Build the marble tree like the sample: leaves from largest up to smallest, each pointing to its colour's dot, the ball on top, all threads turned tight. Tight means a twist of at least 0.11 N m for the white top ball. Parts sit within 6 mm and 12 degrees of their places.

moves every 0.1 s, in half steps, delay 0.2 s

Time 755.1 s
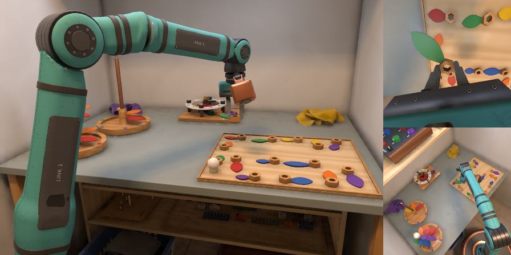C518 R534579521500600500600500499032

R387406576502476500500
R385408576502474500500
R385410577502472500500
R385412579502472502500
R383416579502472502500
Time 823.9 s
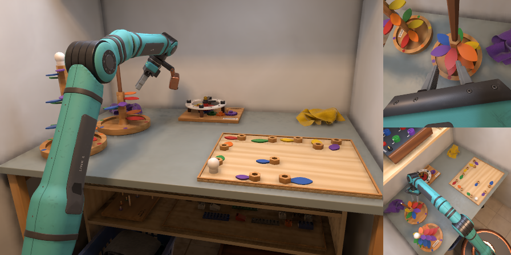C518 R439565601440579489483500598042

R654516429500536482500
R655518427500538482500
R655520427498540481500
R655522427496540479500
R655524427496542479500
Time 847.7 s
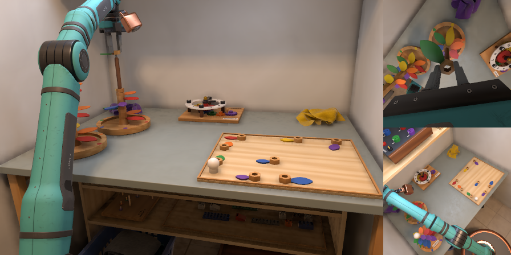C518 R415526608500600500570500571032

R500544498503500503500
R500546498515500514500
R500546498527500526500
R500546498537500537500
R500544498542500542500
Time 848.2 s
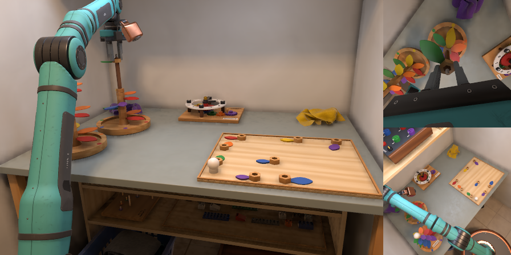C518 R414535608498600502570500571032

R500548498544500544500
R500554498544500544500
R500572498544502544500
R500586498542502542500
R500588498531502529500
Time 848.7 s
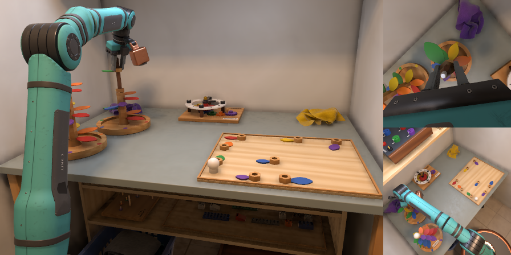C518 R414546608470591529570500572032

R500576498
R500550498
R500526498500500500510
hold
R500500498
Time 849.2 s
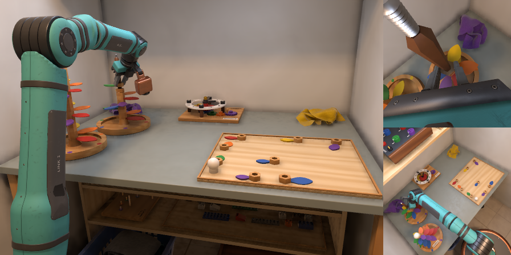C518 R414562608454576545570500571032

hold
R498498498
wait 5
R498496500
hold
hold
hold
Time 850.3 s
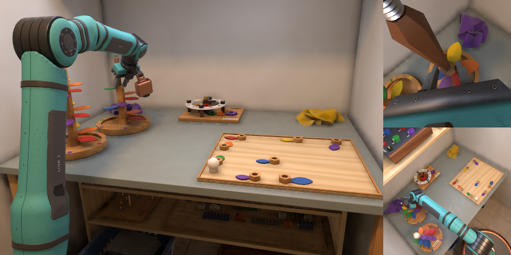C518 R414563608454577545570500571042

hold
R516492481
R535486462
R561484433500494498500
R580490413498488498500
R599502394497478495500
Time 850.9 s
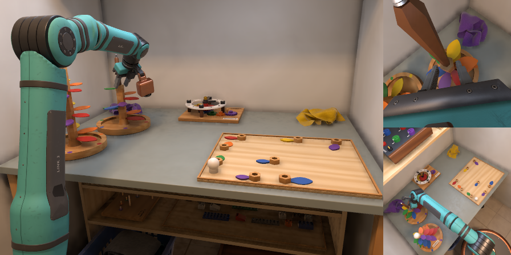C518 R417562605454577545570500571042

R607510384493472492500
R613516377492464490500
R613518375492458488500
R613520373491452486500
R613524373491450484500
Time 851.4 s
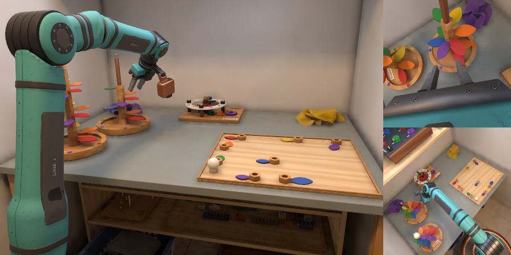C518 R438564583451580535557499582042

R615526373492446482500
R616526372494444482500
R616526372494442480500
R618526372496440481500
R617526374496438479500
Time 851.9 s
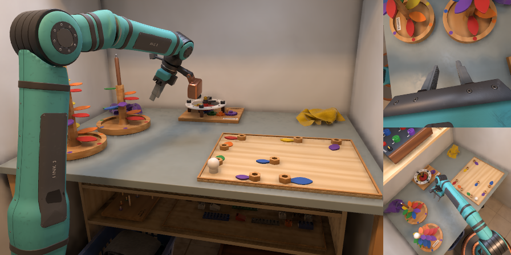C518 R462569557451586513523499597042

R619526374499436477500
R619528376501434478500
R619528376503434478500
R618528378505434478500
R620528379507434479500
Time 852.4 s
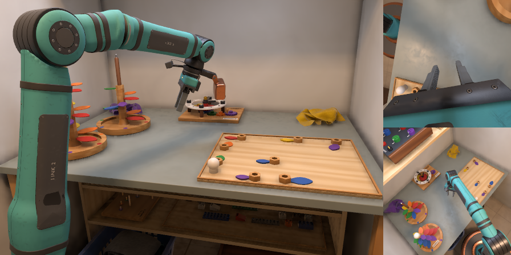C518 R487575532463593493479498598042

R620528379509436479500
R620530379511436480500
R619530383512438482500
R619532383512438482500
R619532385514440485500
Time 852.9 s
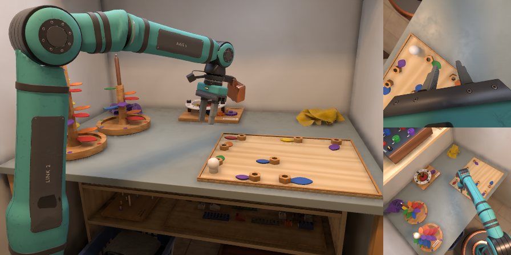C518 R512581507481597487438498578042

R617532384513444486500
R617532384513446488500
R617534386512450490500
R615538386512452490500
R612540387512456492500
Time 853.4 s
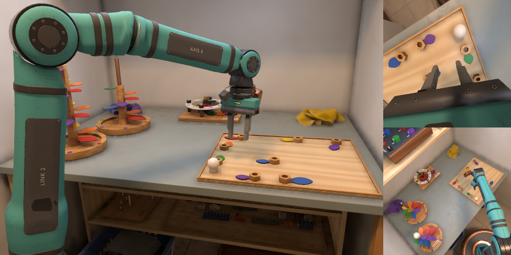C518 R536588483494599492411498547042

R605540394511462494500
R594540404509470496500
R576538424505478497500
R555534444502486498500
R532526466
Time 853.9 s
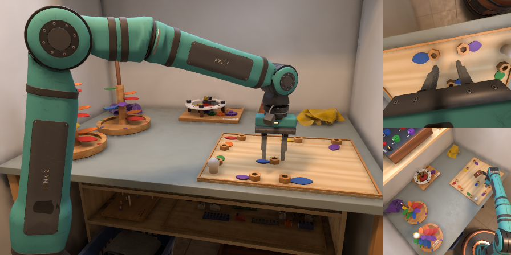C518 R558597462499600500402499520042

R516516481
hold
hold
hold
hold
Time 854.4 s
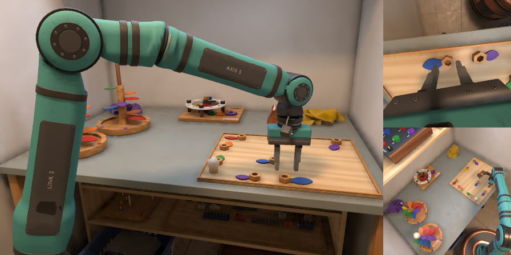C518 R564601456499600500401499515042

hold
hold
R496498501
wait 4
R496518499500500498500
R496536499
R496544499
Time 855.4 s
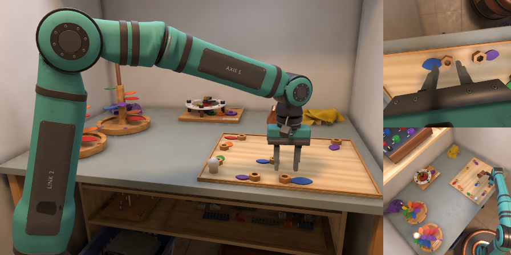C518 R564602456499600500401499516042

R498536500500500498500
hold
R496506499500500498488
hold
hold
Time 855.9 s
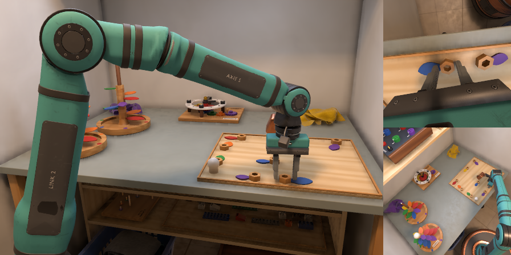C518 R564609456500600500401500516042

hold
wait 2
R490476506
R480454516500500502500
R461428539500506502500
R441416557500512502500
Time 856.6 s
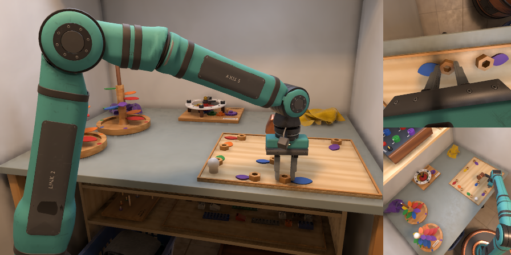C518 R564609456501600500401501516032

R422410577500522500500
R409406589500528500500
R401410597500534500500
R398414601502538500500
R396418602502542500500
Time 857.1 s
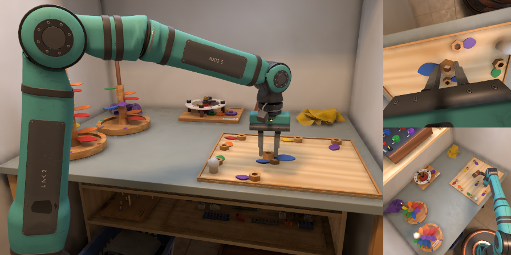C518 R552593469500600500403500525032

R396420602502544500500
R394422604500548500500
R393424606500550500500
R393426606502552500500
R393428606502554500500
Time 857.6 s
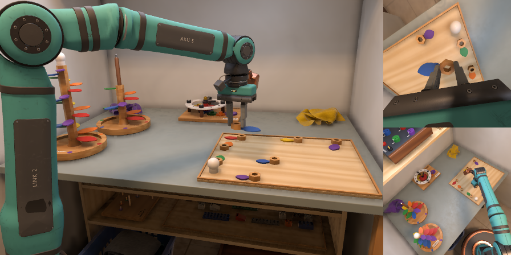C518 R531576490500600500415500553032

R391430607502556500500
R391432607502556500500
R390432609502558500500
R391434607502558500500
R390436609500560502500
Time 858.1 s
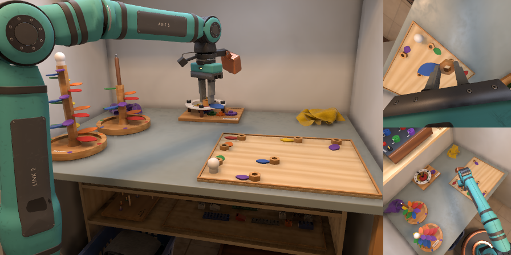C518 R509561512501600500442501581032

R390436609500560502500
R390438609500560502500
R390438609502558500500
R388438609502558500500
R388440611502556500500
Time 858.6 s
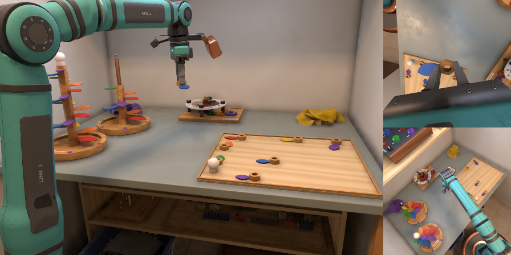C518 R486548535500600499481501598032

R388442611500556500500
R388444611500554502500
R390446611500552502500
R388446611502550502500
R388448611502548500500
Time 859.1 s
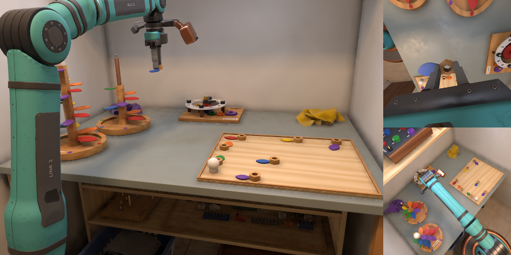C518 R463536558501600499522500598032

R388450611502546500500
R388454613502542502500
R388458613500538502500
R393466608500534502500
R401474597500528502500
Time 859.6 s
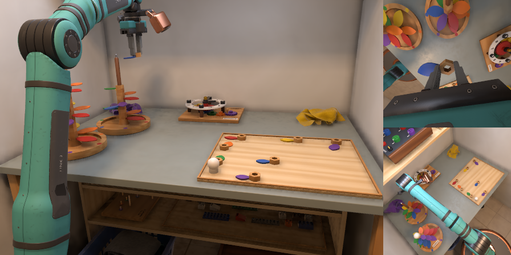C518 R440526582501600500554500584032

R422486579502520502500
R440494559502514502500
R463500537
R479500520
R492500507500500500500
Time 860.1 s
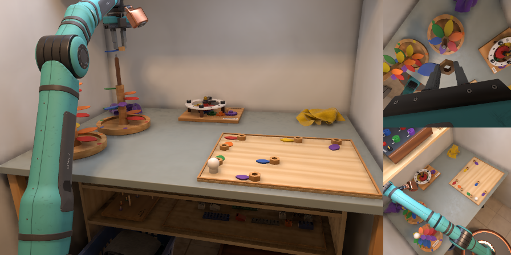C518 R421521601500600500569500572032

hold
hold
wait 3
R503498497
R505498497
hold
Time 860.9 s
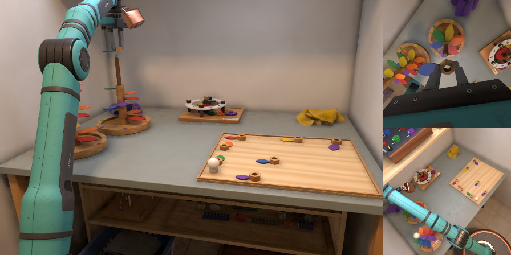C518 R418521604500600500570500571032

R503498497
hold
hold
hold
R485506511
R473514523
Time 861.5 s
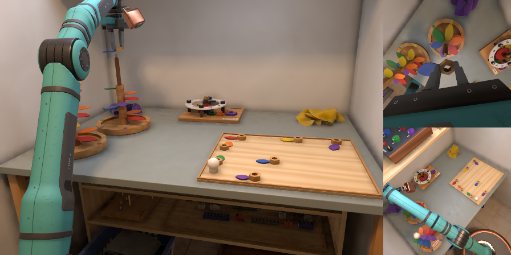C518 R419522604500600500570500571032

R470528524
R483536515
R494538501
R501536496
R501540496
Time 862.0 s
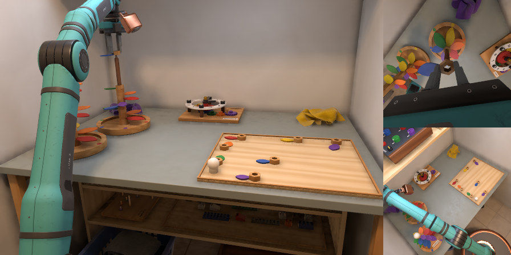C518 R415526608500600500570500571032

R500544498503500503500
R500546498515500514500
R500544498527500526500
R500542498537500537500
R500538498542502542500
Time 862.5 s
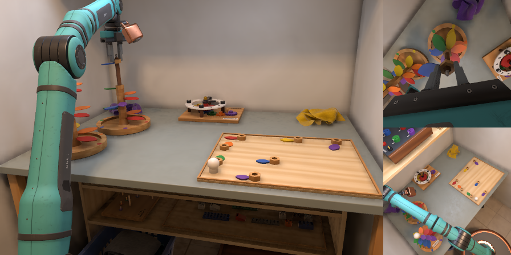C518 R414536608496600504570500571032

R500538498544502544500
R500542498542502542500
R498560498531500529500
R500576498517500516500
R498578498
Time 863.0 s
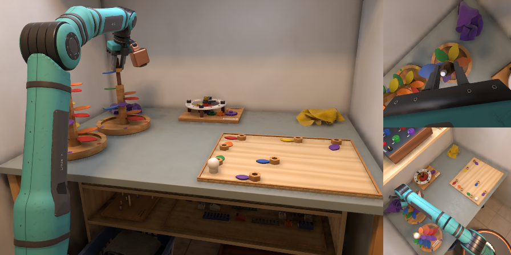C518 R414545608468589531570500571032

R500564498
R501538496
R501518496500500500510
hold
R500500498
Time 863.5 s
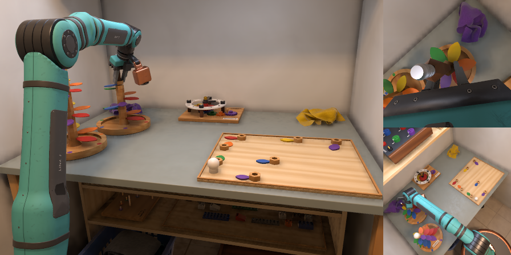C518 R414559608464586535570500571032

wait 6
R498496498
hold
hold
R516490481
R536486465
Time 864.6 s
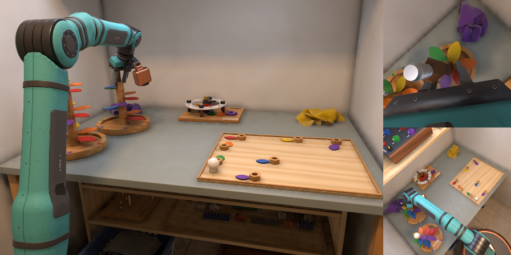C518 R414559608464586535570500571042

R571484444498502498500
R602492436498504498500
R631502434497508495500
R647510434495510495500
R655518435493512494500
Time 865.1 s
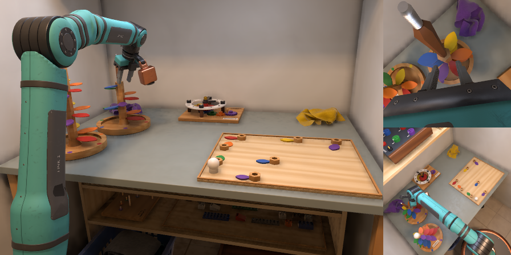C518 R423557601465587535571500571042

R659520436491514492500
R661522437491516492500
R661524437491518492500
R663524439490518492500
R663526439490520492500
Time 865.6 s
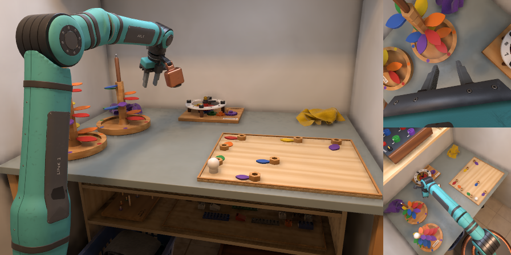C518 R455561588471589534577500564042

R662526441488520491500
R663526439488522491500
R662526441488522491500
R662528441488522491500
R662528441488522491500
